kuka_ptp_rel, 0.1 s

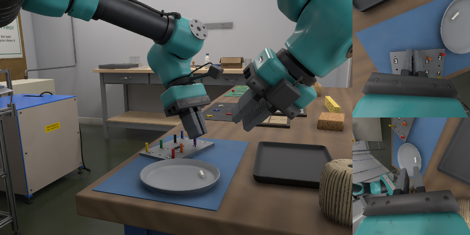R joints -4 48 72 25 68 136, 702 -133 113, -13 67 -73, 57 -55 -61, 14. L joints -13 67 48 11 70 -93, 788 20 45, -12 -49 -86, -97 23 0, 4. Camera 249 -349 224, 77 60 -22, 62 -79 -2

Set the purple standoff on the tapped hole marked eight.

L: PTP_REL {A1 0.00, A2 0.02, A3 -0.07, A4 0.00, A5 0.06, A6 0.01}
L: GRIP(0.0)
